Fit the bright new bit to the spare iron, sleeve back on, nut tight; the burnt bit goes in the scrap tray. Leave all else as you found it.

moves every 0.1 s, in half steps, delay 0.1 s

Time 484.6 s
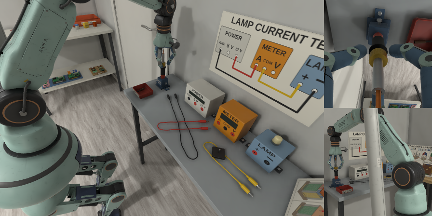C543 R502595438499600499402499482037t500474646i523513646m477513646e442507380

hold
Rt500504500i496498500m504498500
hold
Rm504498500
Rt500504500i496498500m504498500
Rt500504500i496498500m504498500
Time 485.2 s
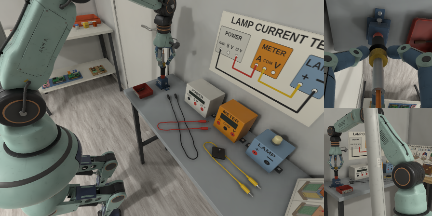C543 R502595438499600499402499482029t500477646i519511646m481511646e442507380

Ri496498500m504498500
Rt500504500i496498500m504497500
Rt500502499i497498498m503498498
Rt500508496i489493494m511494494
Rt500514493i482489489m518490489
R500500500500506500500t500515492i480489488m519489488
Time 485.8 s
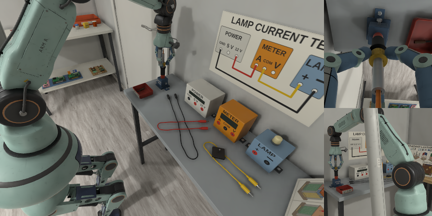C543 R502596438499600499402499482021t500481646i516510646m484509646e442507380

R500500500500544500500t500514493
R500500500500582500500i481489489m518489489
R500498500500600500500m518490490
R500498500499604498500
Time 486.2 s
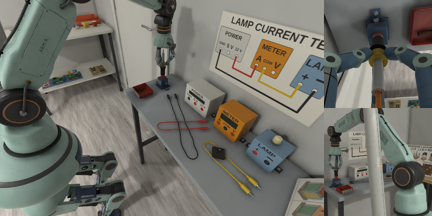C543 R502596438499600500401499513020t500482645i516509646m485509645e442508380

R499498498499604498500
R499498498500606500500
R500500500500606500500
R500500500500606500500
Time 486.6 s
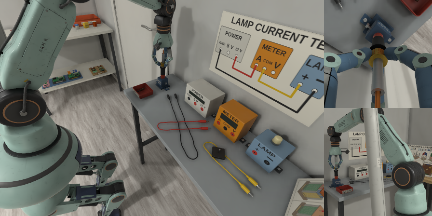C543 R502596438499600499439500579020t500482645i516509646m485509646e442507379

R500498500500606500500
R498498501500604500500
R498500501500604500500
R498500501500604500500
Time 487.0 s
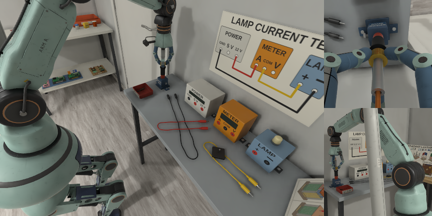C543 R502596438499600499523501597020t500482646i516509646m485509646e442507380

R498498501500604500500
R498498501500606500500
R498500501502606499500
R500500500502606499500
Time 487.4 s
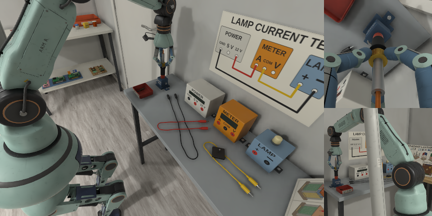C543 R502596437499600499579501562020t500482645i516509646m485509646e442507380

R501498502500604500500
R499500503500604500500
R499500503500604500500
R501498502500604500500
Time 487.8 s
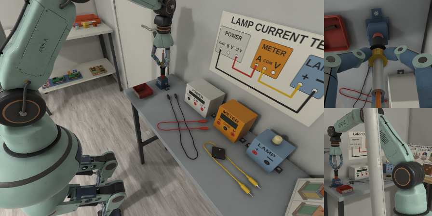C543 R502596437500600500598500478020t500482645i516509646m485509646e442507380

R501500502500604500500
R501500502502604499500
R501498502502606499500
R501498502500604500500
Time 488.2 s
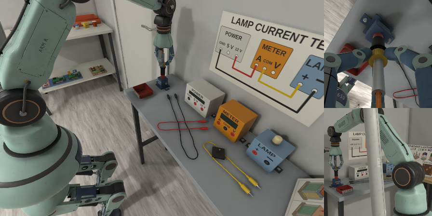C543 R502596437500600500554500416020t500482645i516509646m485509646e442507379

R501500502500604500500
R501500502500604500500
R500498500500604500500
R500500500500598500500
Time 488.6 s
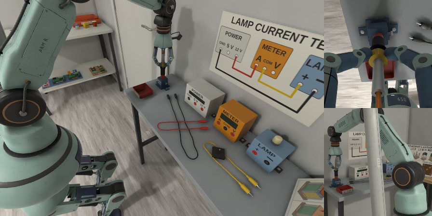C543 R502596438499600500479499402020t500482645i516509646m485509646e442507380

R500500500500562500500
hold
hold
hold
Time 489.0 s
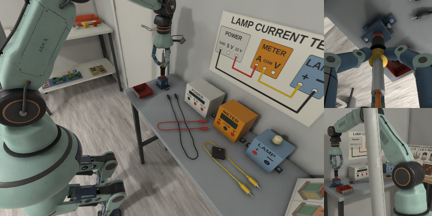C543 R502596438499600500445499417020t500482645i516509646m485509646e442507380

R502498499500494500500t500507497i490494495m510495495
R502498499500482500500t500501500i499500500m501500500
R500500500500446500500t500498500i502501500m498501500
R500500500500410500500t500496500i504501500m497502500
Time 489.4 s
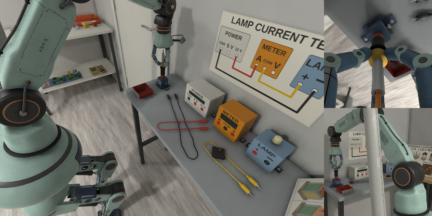C543 R502596438499600500450499413021t500481646i516510646m484509646e442507380

R500500500500392500500t500493500i506502500m494504500
R500500500500388500500t500492500i507503500m493505500
R500500500502388499500t500496500i504502500m495503500
R500500500502390499500
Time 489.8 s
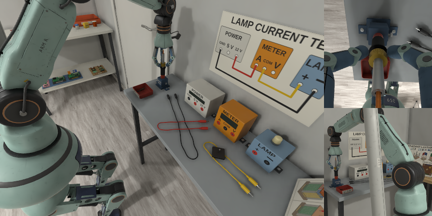C543 R502596438499600499533500405036t500473646i522513646m478513646e442507379

R500500500500390500500
R500500500500388500500
R500500500500388500500
R500500500500390500500
